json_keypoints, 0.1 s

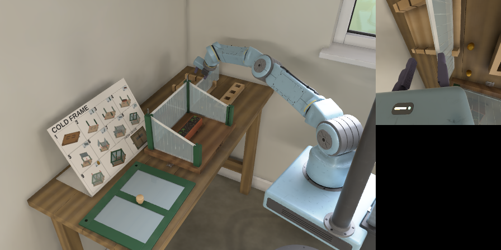R 832 -265 121, 45 -15 -88, -88 -24 -41, 46. Base. Camera -173 988 1018, 53 -59 -60, -75 -66 -1
{"arm": {"points": [778.2, -246.2, 226.7, 860.9, -256.8, 134.3, 802.7, -272.6, 107.6]}, "base": [0.0, 0.0, 0.000]}

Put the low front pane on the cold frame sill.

{"arm": {"points": [781.0, -250.0, 209.1, 863.4, -261.1, 116.5, 805.2, -277.2, 90.1]}, "base": [0.1, 0.0, 0.000]}
